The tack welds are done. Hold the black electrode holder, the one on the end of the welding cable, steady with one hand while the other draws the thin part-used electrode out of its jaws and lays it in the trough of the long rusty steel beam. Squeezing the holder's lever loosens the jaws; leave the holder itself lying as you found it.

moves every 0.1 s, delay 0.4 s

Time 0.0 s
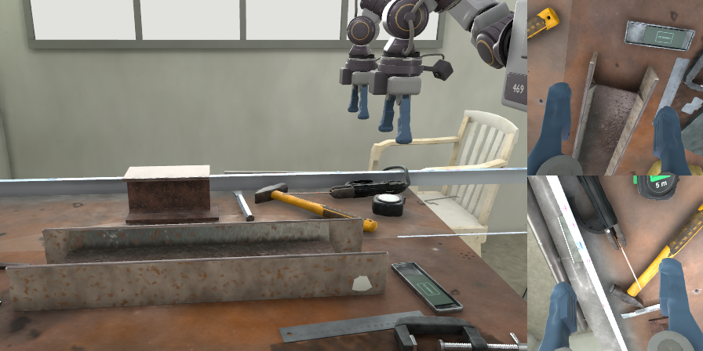C518 R559554531500600500511500401072e600472562 L560548448500600500511500401072e601464411

hold
B501500496
B504499485
B507499471
B511498456
B514497444
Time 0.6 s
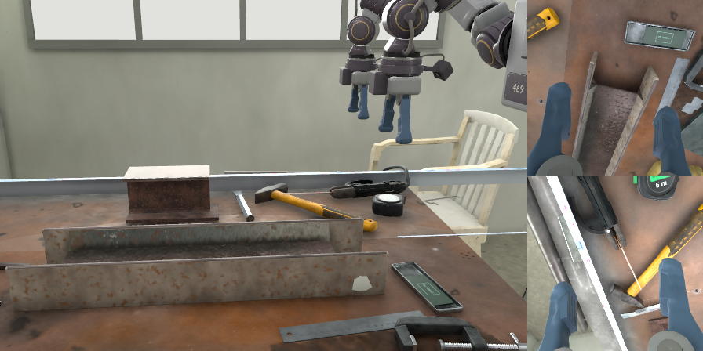C518 R559554531500600500511500401072e600472562 L560548448500600500511500401072e601464411

B517496434
B519496427
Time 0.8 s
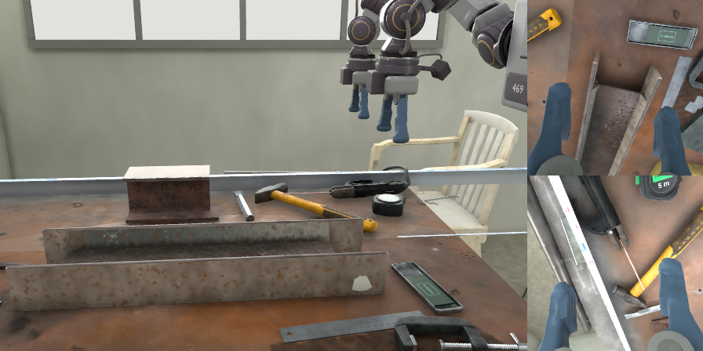C518 R559554532500600500509500400072e601472562 L559548449500600500510500400072e599464412

B519496424
B519496424
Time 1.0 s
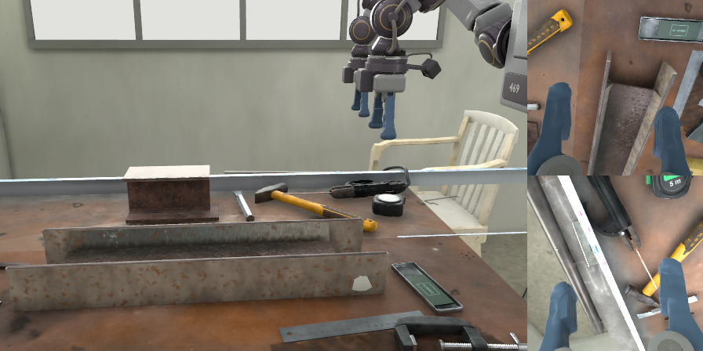C518 R562554539500600500502500400072e604472565 L555548457500600500502500400072e594464415

B518496427
B517497433
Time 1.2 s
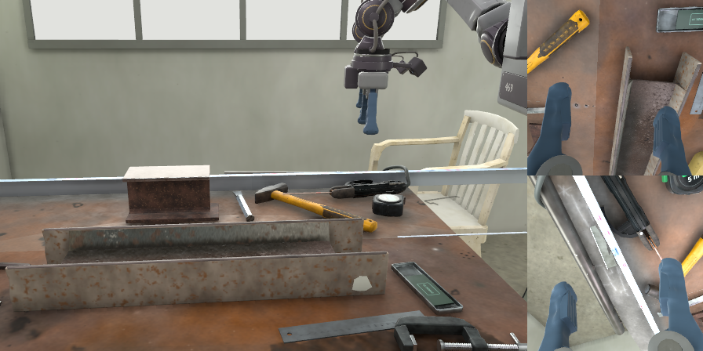C518 R565554548500600500492500400072e610472569 L550548467500600500492500400072e586464421

B514497442
B511498454
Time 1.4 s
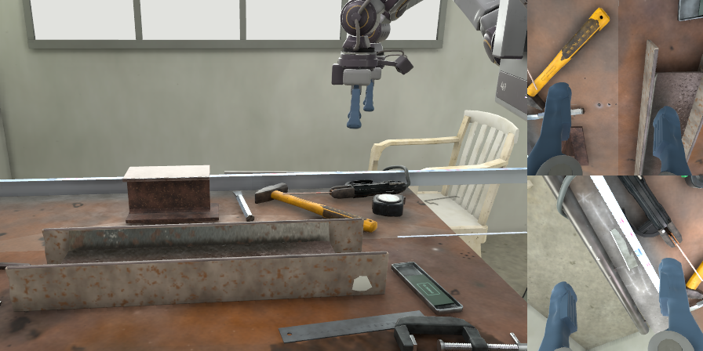C518 R571554557500600500481500402072e617472573 L547548478500600500481500402072e577464429

B508499468
B505499483
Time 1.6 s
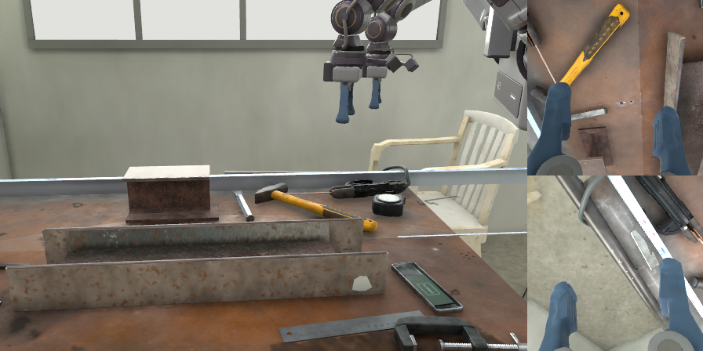C518 R577554565500600500471500404072e625472577 L544548489500600500471500404072e569464437

hold
hold
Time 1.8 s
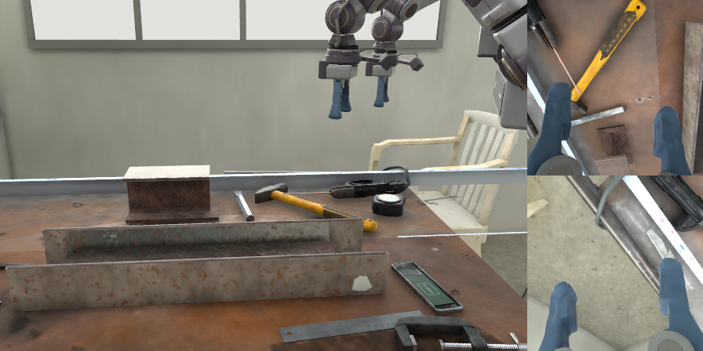C518 R582554571500600500463500407072e631472579 L543548497500600500463500407072e563464445

hold
hold
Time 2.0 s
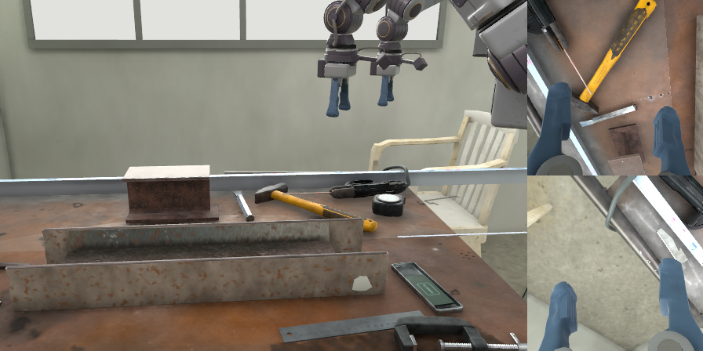C518 R584554573500600500460500408072e635472579 L543548501500600500460500408072e561464449

hold
R500501499500499500500 L500501500500499500495
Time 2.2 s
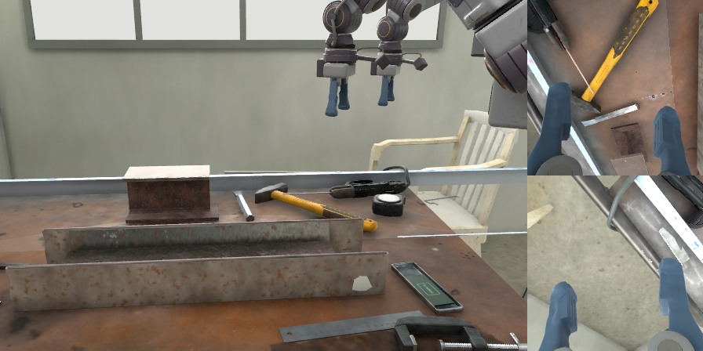C518 R585554574500600500459500409072e636472580 L543548503500600500459500409072e560464450

R499505492500496500500 L500507501502494498500
R499510484500492501495 L501513503503488495489
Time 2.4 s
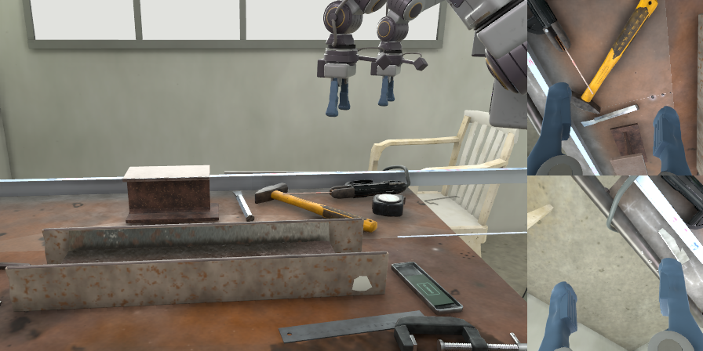C518 R585554574500600500459500409072e636472580 L543548502500600500459500409072e560464450

R498515477500488502500 L501519505504483493500
R498518472500486502492 L501523506505480492491
R497521469500486502500 L501526506506479492500
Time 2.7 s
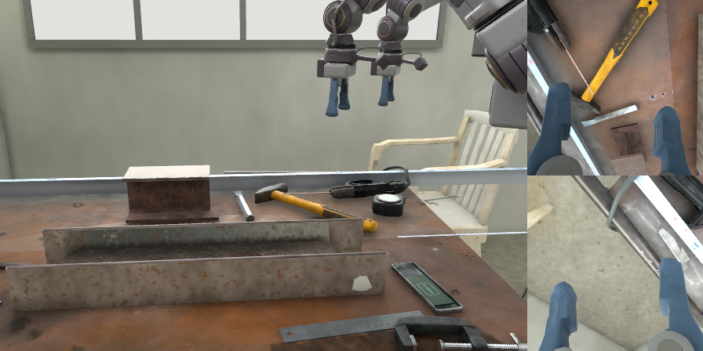C518 R585554574500600500459500409072e636472580 L543548502500600500459500409072e560464450

R497522467500486501496 L501527506506479492489
R497523467500485501500 L501529506506479492500
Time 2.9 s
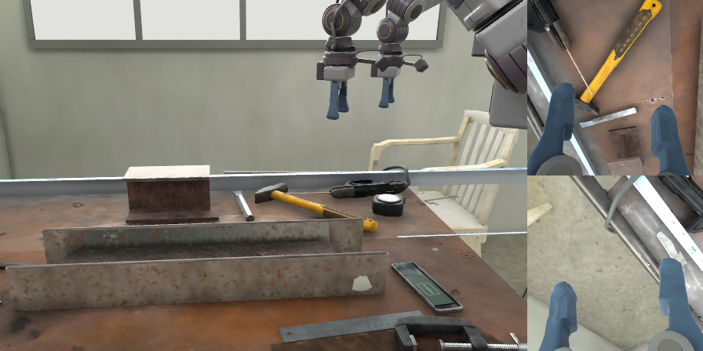C518 R584556572500600500463500407072e635472580 L543550503502600502464502407063e558466450

R497524467500485502497 L501530507506478492489
R497524469499485502500 L500531506506478491500
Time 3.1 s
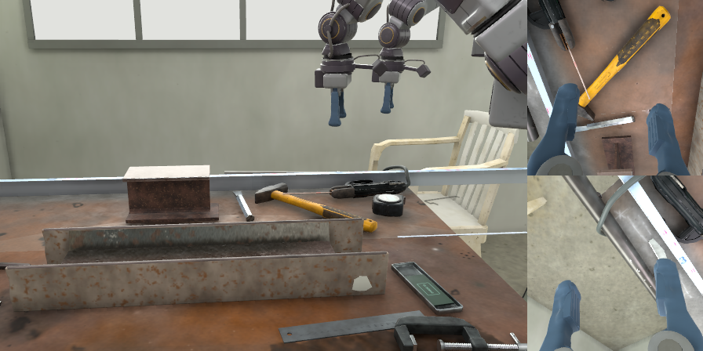C518 R584559567498600500470500405064e633472579 L543553504506600504476506403057e555469449

R498525470499486502497 L500532506506479491490
R498527473500486502500 L500534505506479492500
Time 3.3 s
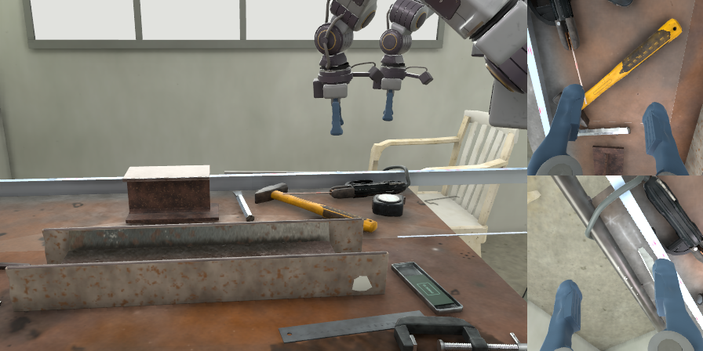C518 R584563562498600500478500402060e629473579 L544558505510599509488510401049e551473448

R498530475500486502497 L501537505505480493491
R498532477500486502500 L500540505505481493500
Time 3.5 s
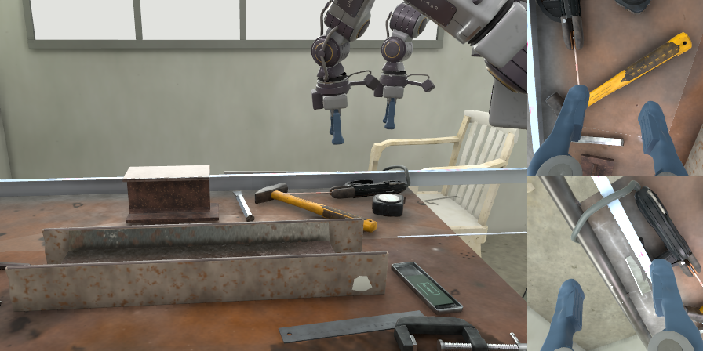C518 R583567556497600501487500401057e624473577 L544563506513598514502514401042e547477447

R498532479499487502500 L500541505505482493495
R499529482500488501500e474523494 L500537504505483493500
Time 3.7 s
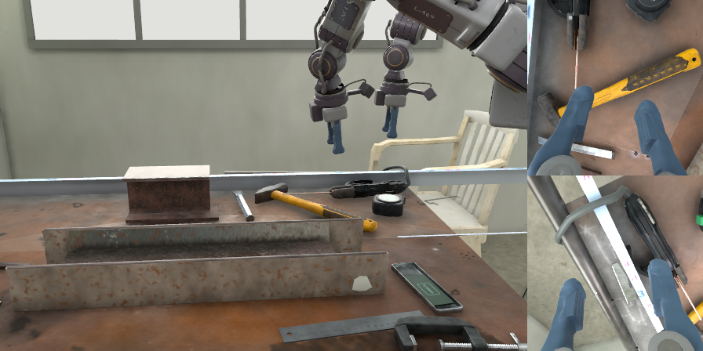C518 R583570552496600500494500400055e619475576 L544567507516597518512516402037e544482446

R499525485500490501500 L500531502505484494500
R500516491500493501500 L500520501503489496500
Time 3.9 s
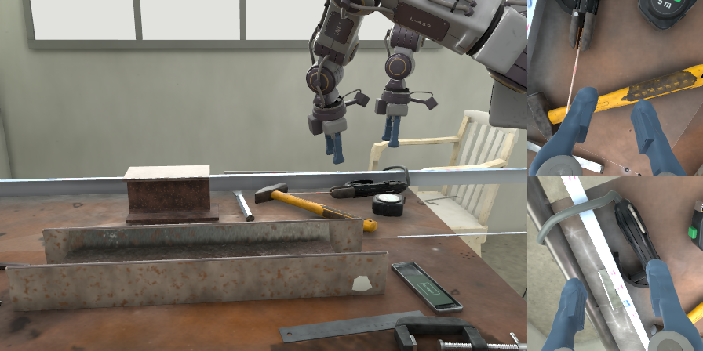C518 R583576546495600500504500400051e613477574 L544575508518595524528518406027e541488445

hold
R500501499 L500503501
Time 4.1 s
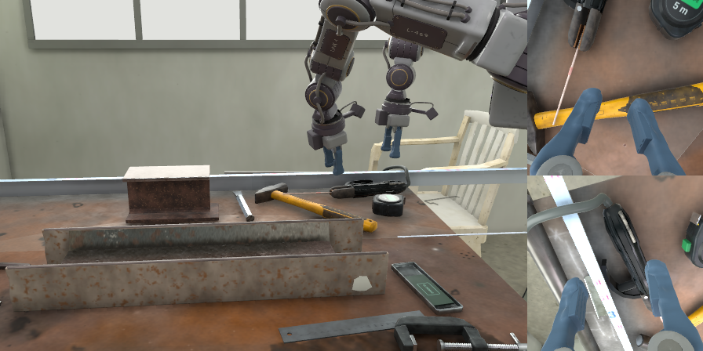C518 R582580544494600500511500401051e607481573 L544580509519594527536519409024e538494445

R500500500
hold
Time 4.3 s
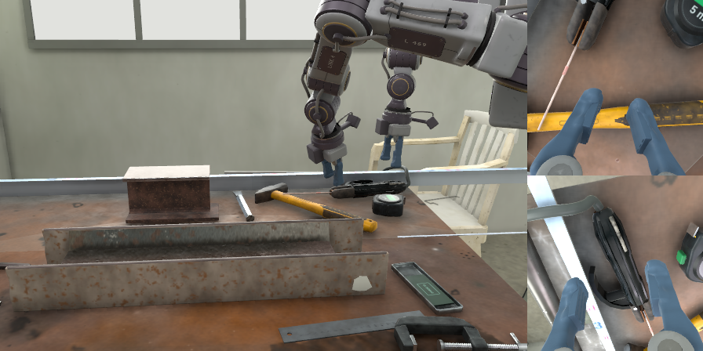C518 R582586540494600499518500402051e603485572 L544587509520593532546520413022e537499444

R500502500500500500494
R500511501 L501500499
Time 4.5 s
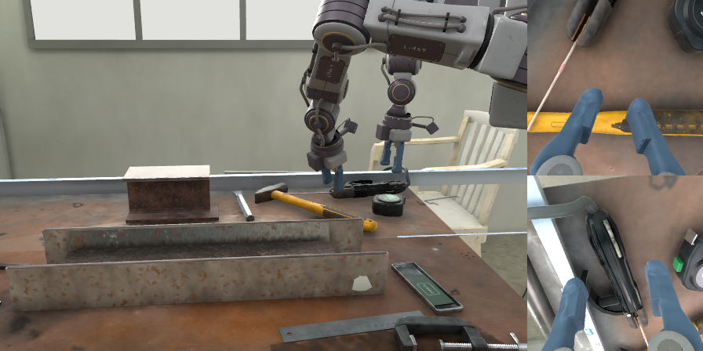C518 R582588539493600499522500402051e602486571 L544590509520591535553520417022e536502443

R501521501500500500493 L502500499501499500500
R501529501 L502500498500498500500
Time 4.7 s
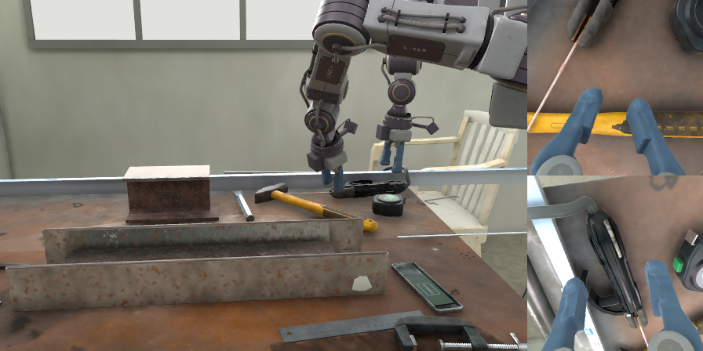C518 R582588539493600499522500402051e602486571 L544590510520591535553520417022e536502443

R501531502 L503499498500498500500
R500528503 L503499498500498500500
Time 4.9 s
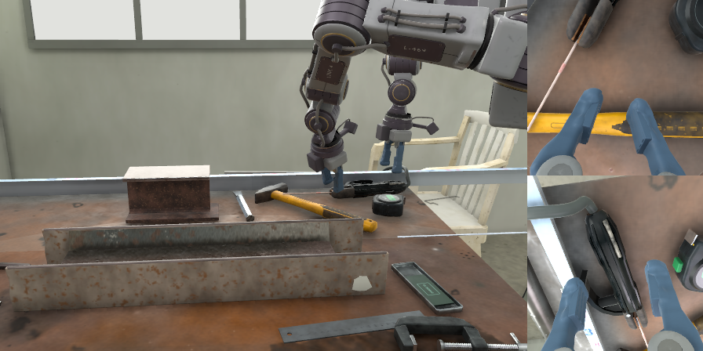C518 R582589539493600499522500402051e602486571 L544590510520591535553520417022e536502443

R500524504 L503500498
R500515503
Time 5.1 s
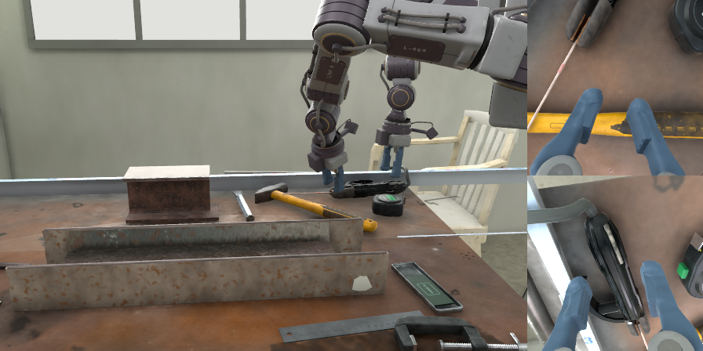C518 R582592539493600499522500402044e600489571 L544590510520591536553521418022e536502443

hold
L500500500
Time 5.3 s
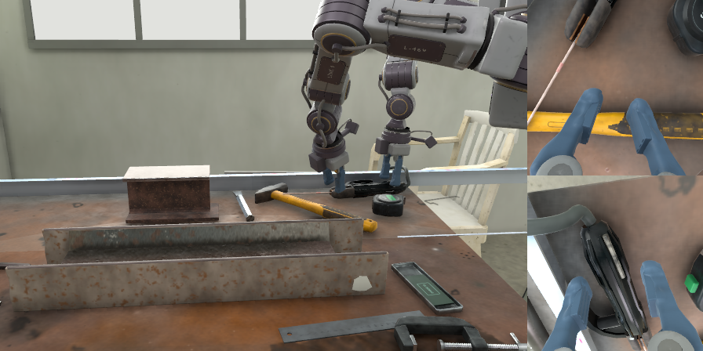C518 R582597539493600499522500402044e598493571 L545590509519591536554520418022e536502443

R500500500500500500460
R500500500500500500460
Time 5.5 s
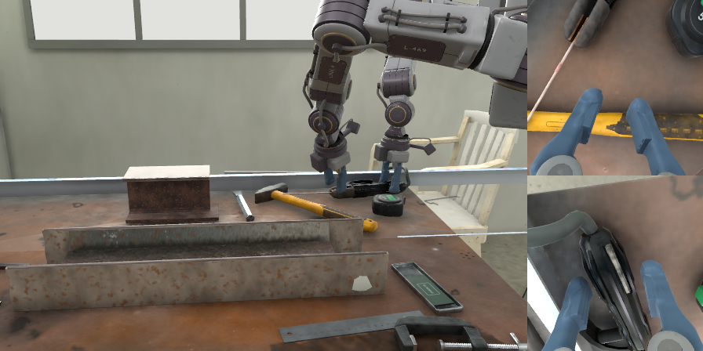C518 R582602540493600499522500402044e597497571 L545590509519591536555521419022e536501442

R500500500500500500460
R500500500500500500463
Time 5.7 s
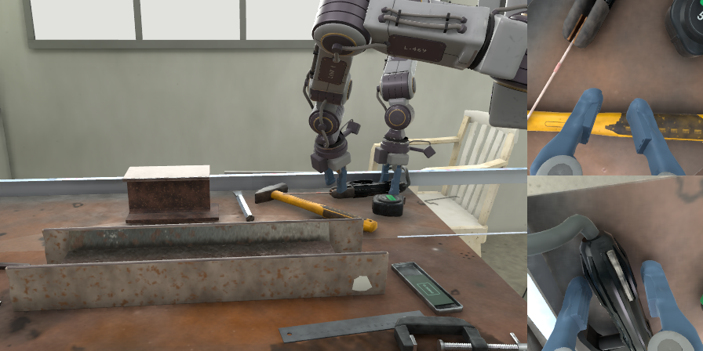C518 R582603540493600499522500402044e597498571 L545590509519591536555521419022e536502442

hold
hold
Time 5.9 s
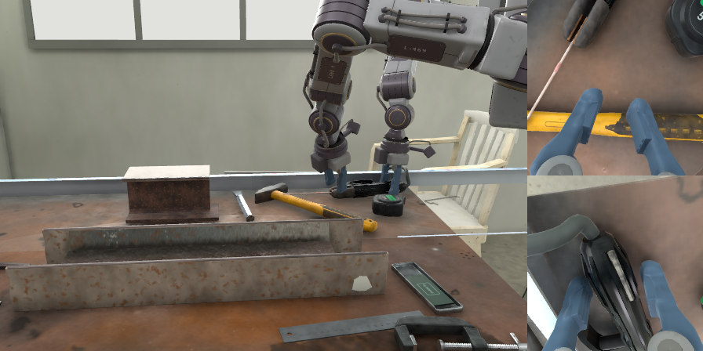C518 R582603540493600499522500402043e597498571 L545590509519591536555521419022e536502442

hold
hold
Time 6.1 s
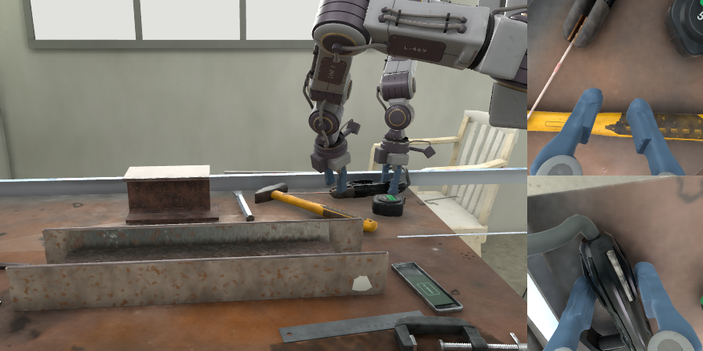C518 R582604540493600499522500402033e597498571 L545590509519591536555521419022e536502442

R500499498500496501500
R501498496500491502500
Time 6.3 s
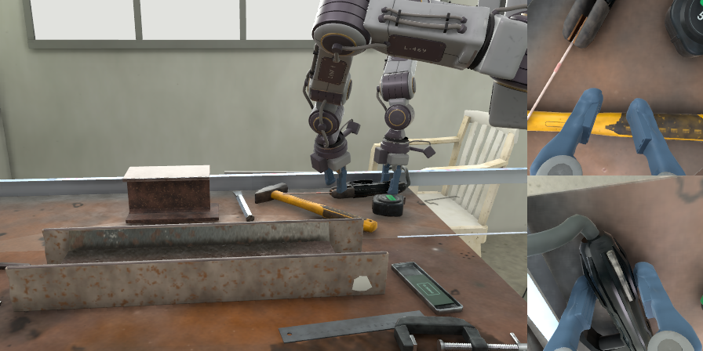C518 R582604540493600499522500402032e597498571 L545590509519591536555521419022e536502442

R502498493499485502500
R503499492499482502500
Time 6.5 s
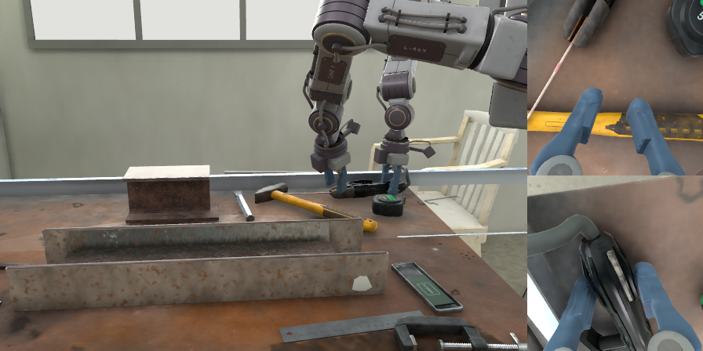C518 R582604540493600499522500402032e597498571 L545590509519591536555521419022e536502442

R503499492499481501500
R503499493500483500500
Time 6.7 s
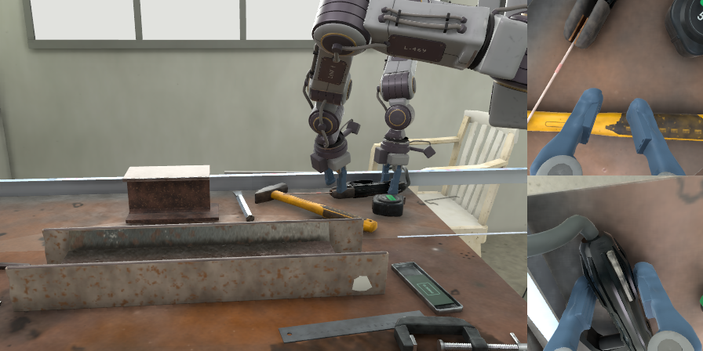C518 R582603540493600498524500403032e597498571 L545590509519591536555521419022e536502442

R502500495500487499500
R502501497501492499522
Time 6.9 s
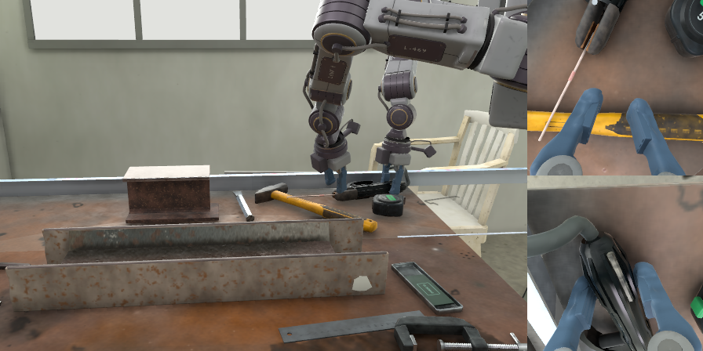C518 R583603539492600498530500405032e596498571 L545590509519591536555521419022e536502442

hold
R501501499
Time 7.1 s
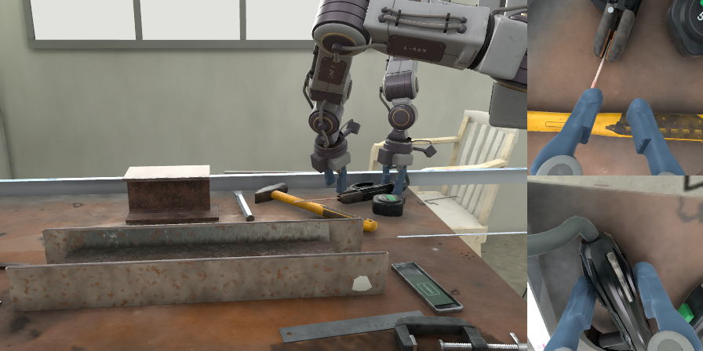C518 R583603538492600496541500409032e596498571 L545590509519591536555521419022e536502442

hold
hold
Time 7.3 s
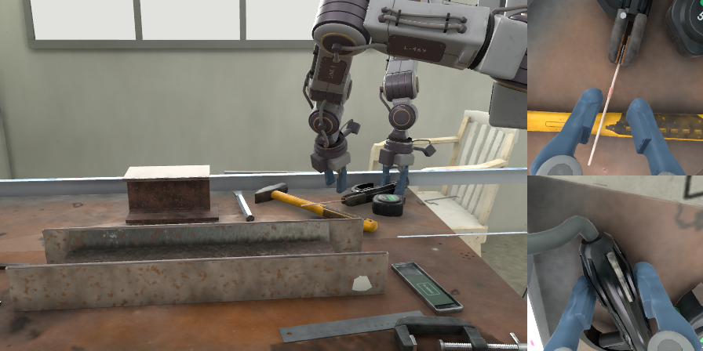C518 R584603537493600496551500414032e595497570 L545590509519591536555521419022e536502442

hold
R500500500500500500518
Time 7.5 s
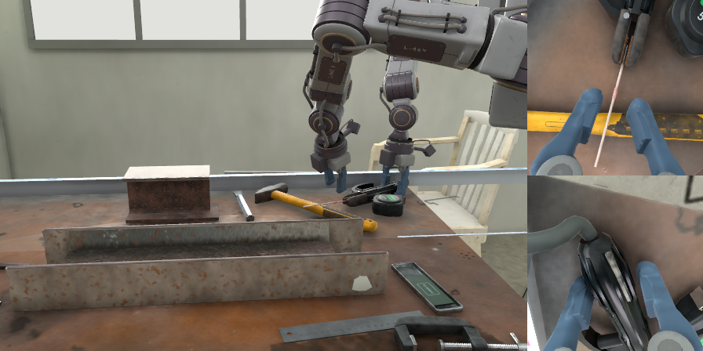C518 R584603536493600496552500415041e595497569 L545590509519591536555521419022e536502442

R497499501500502500500
R494499502500505499500
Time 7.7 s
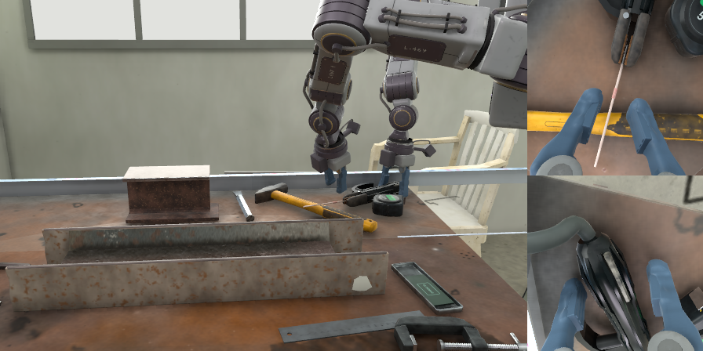C518 R584603536493600496552500415054e595498569 L545590509519591536555521419022e536502442

R491498503500507499500
R491498503500507499500
hold
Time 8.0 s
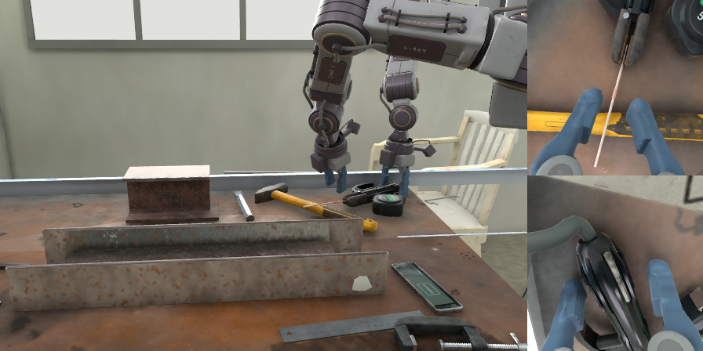C518 R584603536493600496552500415054e595498569 L545590509519591536555521419022e536502442

hold
R499500501
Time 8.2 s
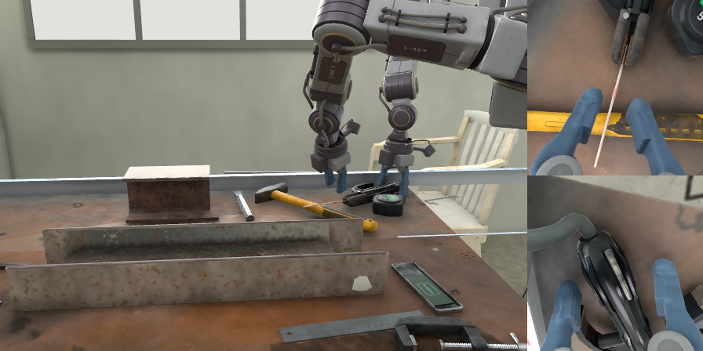C518 R583603537493600496550500414067e595497569 L545590509519591536555521419022e536502442

hold
hold
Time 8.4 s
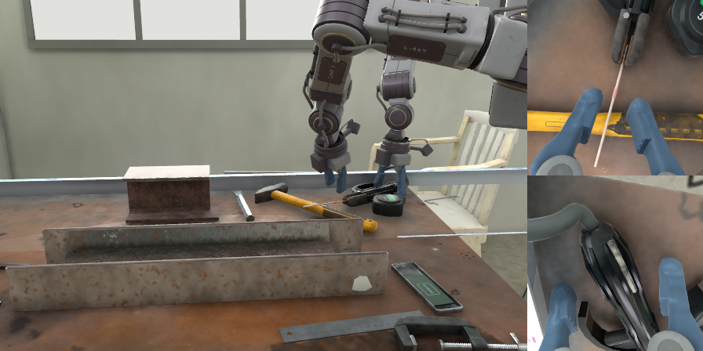C518 R582603537494600497547500411072e595497569 L545590509519591536555521419022e536502442

R497500500500501500500 L500510501500500500496
R494500500 L500520503500500500493
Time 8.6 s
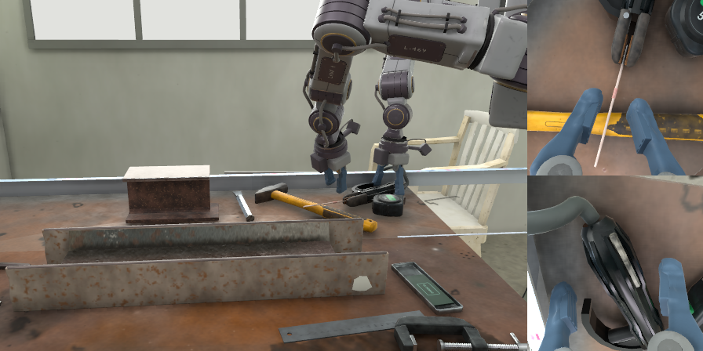C518 R581603537494600497545500411072e595497568 L545590509519591536555521419022e536502442

R492500499e499503500 L500527504
R492500499 L500526505500501501500
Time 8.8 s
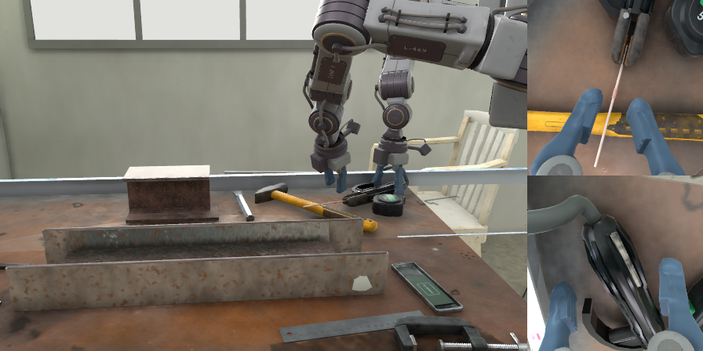C518 R581603537494600497545500411072e595497569 L545590509519591536555521419022e536502442

R493500498 L501521505
R494500497 L502516505
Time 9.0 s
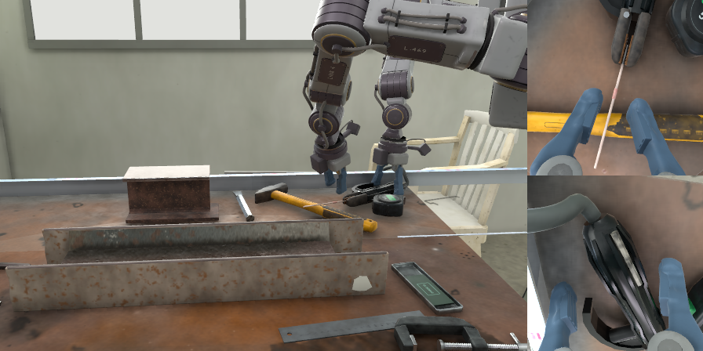C518 R581603537494600497545500411072e595497569 L545591509519591536555521419022e536502442

R495500498 L502509503
hold
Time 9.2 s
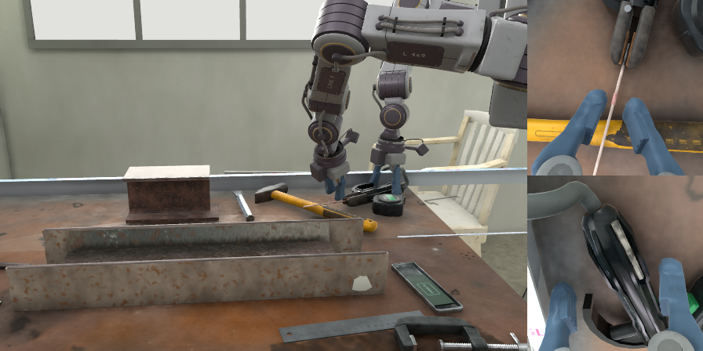C518 R579603537494600497544500410072e594497568 L545597510519591536555520419015e536505444

hold
L500500500500500500485
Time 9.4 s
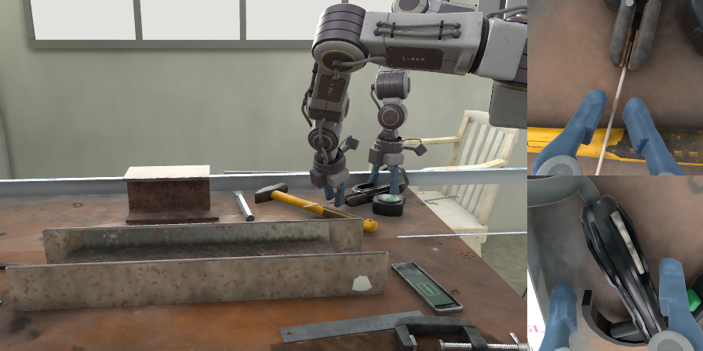C518 R578603537494600497544500410072e594498568 L545600511519591536554521418015e536508446

hold
hold
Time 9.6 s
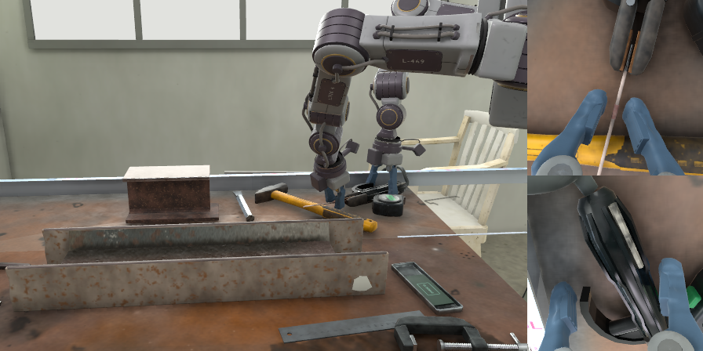C518 R577603537494600497544500410072e594498568 L546602511519591536554521418015e537510447

hold
hold
hold
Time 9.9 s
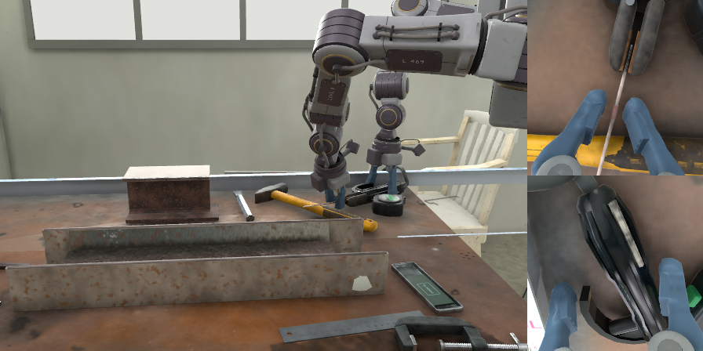C518 R577603537494600497544500410072e594498568 L546602511519591536554521419015e537510447

hold
hold
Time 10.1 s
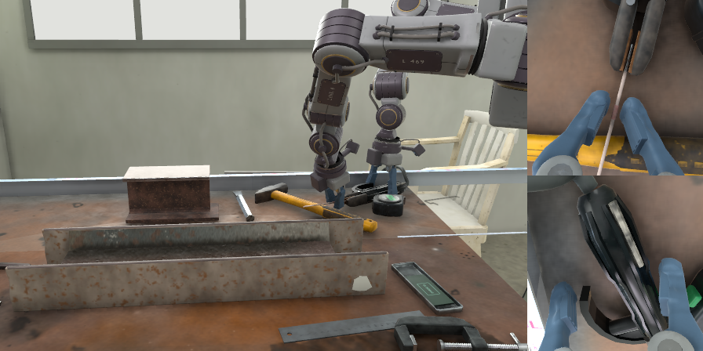C518 R577603537494600497544500410072e594498568 L546602511519591536554521419007e537510447

hold
hold
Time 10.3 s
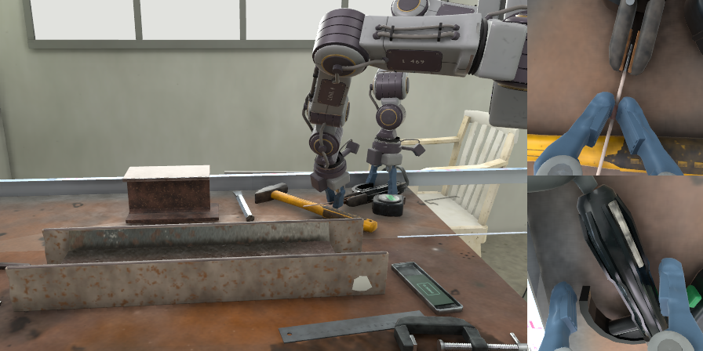C518 R577603537494600497544500410072e594498568 L546602511519591536554521418003e537510447

R501500500500502500474
R501500499500503500500
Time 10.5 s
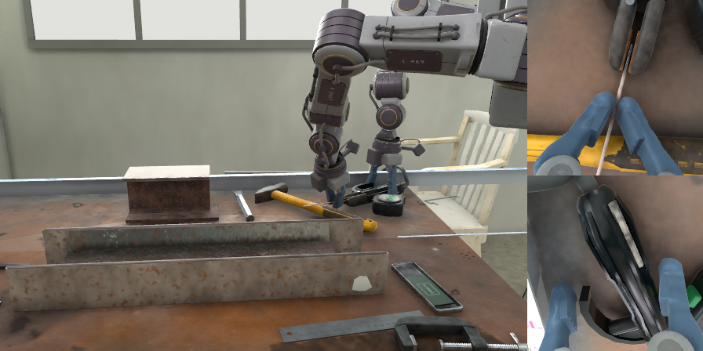C518 R577603537494600497544500410072e594498568 L546602511519591536554521418002e537510447

R501500498500504500500
R501500498500504500500
hold
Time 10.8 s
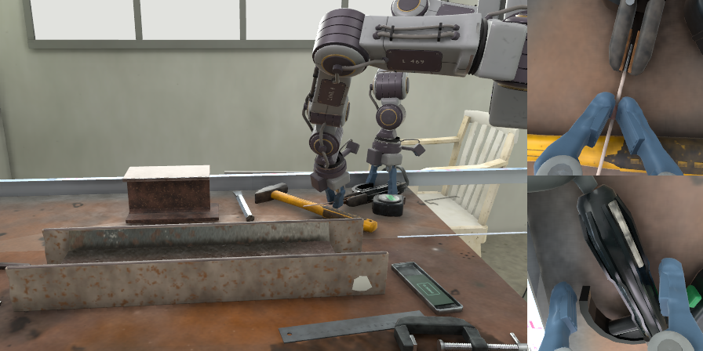C518 R577603537494600497544500410072e594498568 L546602511519591536554521418002e537510447

hold
hold
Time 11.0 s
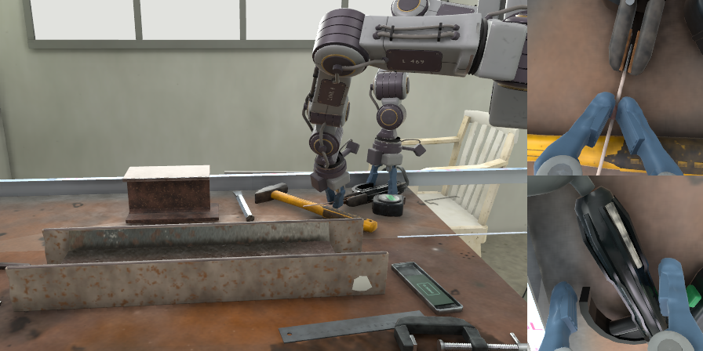C518 R577603536494600497542500409069e594498568 L546602511519591536554521418002e537510447

hold
hold
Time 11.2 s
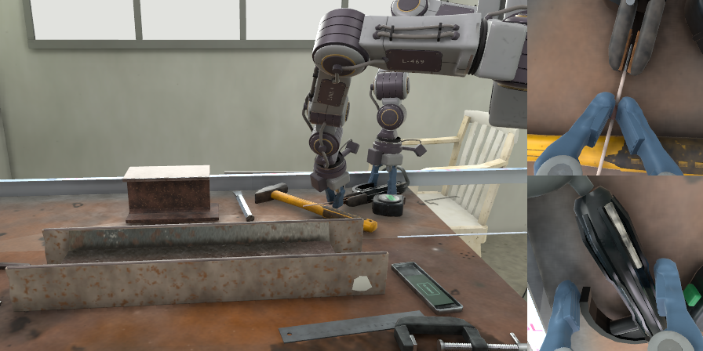C518 R577603536494600497540500408064e594498567 L546602511519591536554521418002e537510447

hold
hold
